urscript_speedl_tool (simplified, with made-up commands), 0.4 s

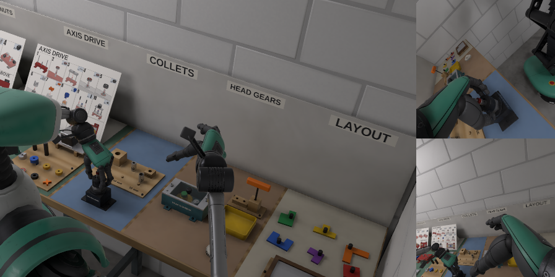R 19 665 941, -57 52 63, 59 -27 76, 96, tips 15 -12 123, 21 106 124, 4 106 125, -13 107 122, -28 104 102. L -259 1056 1237, -2 100 1, -81 -2 58, 43, tips 15 -17 124, 24 -75 125, 6 -76 126, -10 -42 60, -22 -40 54. Base. Camera 1148, 6 57 82, 99 -10 0

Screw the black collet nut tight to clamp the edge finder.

right: speedl(in_tool([0.000, 0.000, 0.000, 0.00, 0.00, 0.00]), a=5)
right: rq_move(0)
right: set_thumb([0.000, 0.000, 0.000])
right: set_index([0.000, 0.000, 0.000])
right: set_middle([0.000, 0.000, 0.000])
right: set_ring([0.000, 0.000, 0.000])
right: set_little([0.000, 0.000, 0.000])
left: speedl(in_tool([-0.001, 0.003, 0.001, -0.02, 0.00, -1.44]), a=5)
left: rq_move(141)
left: set_thumb([0.000, 0.000, 0.000])
left: set_index([0.000, -0.004, 0.000])
left: set_middle([0.000, 0.000, 0.000])
left: set_ring([0.001, 0.003, 0.011])
left: set_little([0.003, 0.004, 0.011])
set_base([0.000, 0.000, 0.000])
